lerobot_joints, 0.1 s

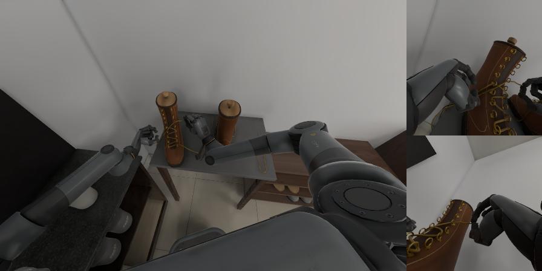R joints 51 50 -91 99 96 75 -27, 622 -67 175, 84 54 -9, 15 -6 99, 0, tips 17 38 108, 24 51 110, 6 44 65, -13 42 58. L joints 24 52 -43 99 144 0 -20, 617 80 112, 25 -92 -31, -96 -19 -20, 2, tips 17 -33 107, 25 -59 109, 6 -44 75, -13 -40 67. Torso joints 634. Base. Camera 125 -20 630, 62 -17 -76, -27 -96 0
{"right_j1.pos": 51.3, "right_j2.pos": 50.1, "right_j3.pos": -91.5, "right_j4.pos": 98.7, "right_j5.pos": 95.9, "right_j6.pos": 74.8, "right_j7.pos": -26.8, "right_grip.pos": 0, "right_thumb_x.pos": 17.3, "right_thumb_y.pos": 38.1, "right_thumb_z.pos": 108.2, "right_index_x.pos": 24.3, "right_index_y.pos": 51.4, "right_index_z.pos": 109.6, "right_middle_x.pos": 5.6, "right_middle_y.pos": 44.0, "right_middle_z.pos": 65.4, "right_ring_x.pos": -13.4, "right_ring_y.pos": 42.0, "right_ring_z.pos": 58.1, "left_j1.pos": 24.1, "left_j2.pos": 52.1, "left_j3.pos": -42.5, "left_j4.pos": 98.6, "left_j5.pos": 144.3, "left_j6.pos": 0.4, "left_j7.pos": -19.7, "left_grip.pos": 2, "left_thumb_x.pos": 17.3, "left_thumb_y.pos": -33.2, "left_thumb_z.pos": 107.5, "left_index_x.pos": 25.0, "left_index_y.pos": -59.2, "left_index_z.pos": 109.2, "left_middle_x.pos": 5.6, "left_middle_y.pos": -43.9, "left_middle_z.pos": 75.0, "left_ring_x.pos": -13.1, "left_ring_y.pos": -40.2, "left_ring_z.pos": 66.7, "t1.pos": 634.4, "forward.pos": 0.0, "left.pos": 0.0, "turn_left.pos": 0.0}

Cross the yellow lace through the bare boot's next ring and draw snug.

{"right_j1.pos": 51.3, "right_j2.pos": 50.1, "right_j3.pos": -91.5, "right_j4.pos": 98.6, "right_j5.pos": 95.8, "right_j6.pos": 74.9, "right_j7.pos": -26.8, "right_grip.pos": 0, "right_thumb_x.pos": 18.3, "right_thumb_y.pos": 43.8, "right_thumb_z.pos": 105.1, "right_index_x.pos": 24.3, "right_index_y.pos": 45.9, "right_index_z.pos": 106.4, "right_middle_x.pos": 5.6, "right_middle_y.pos": 44.0, "right_middle_z.pos": 65.8, "right_ring_x.pos": -13.2, "right_ring_y.pos": 41.3, "right_ring_z.pos": 58.7, "left_j1.pos": 21.5, "left_j2.pos": 47.4, "left_j3.pos": -36.5, "left_j4.pos": 93.3, "left_j5.pos": 140.9, "left_j6.pos": -10.4, "left_j7.pos": -19.9, "left_grip.pos": 2, "left_thumb_x.pos": 17.3, "left_thumb_y.pos": -33.5, "left_thumb_z.pos": 107.5, "left_index_x.pos": 25.4, "left_index_y.pos": -60.1, "left_index_z.pos": 109.3, "left_middle_x.pos": 5.6, "left_middle_y.pos": -43.4, "left_middle_z.pos": 75.0, "left_ring_x.pos": -13.4, "left_ring_y.pos": -40.6, "left_ring_z.pos": 66.9, "t1.pos": 634.5, "forward.pos": 0.0, "left.pos": 0.0, "turn_left.pos": 0.0}
